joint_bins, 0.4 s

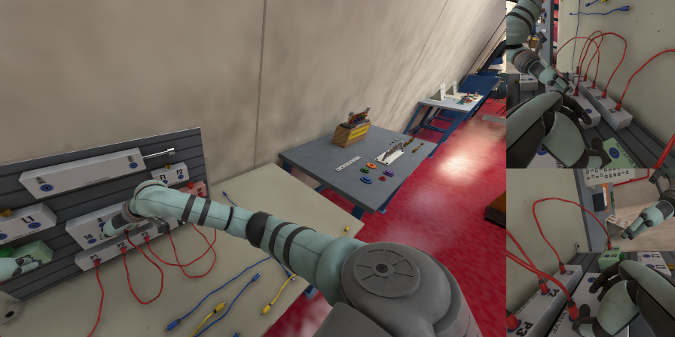R joints 56 16 -36 83 67 -71 -30, 578 48 179, 57 3 -82, 0 100 3, 11, tips 15 23 90, 15 56 92, 5 36 62. L joints 38 42 -9 102 94 -99 -41, 547 237 217, 58 14 -80, 0 99 17, 13, tips 14 -22 91, 14 -57 92, 5 -37 62. Torso joints 290. Base. Head -38 31. Camera 107 -54 637, 64 -52 -57, -61 -79 5

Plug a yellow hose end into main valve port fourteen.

117 128 124 170 96 97 195 38 128 128 128 127 129 128 128 128 128 115 138 130 170 115 122 185 40 128 128 128 128 128 128 128 128 128 128 128 128 128 128 128
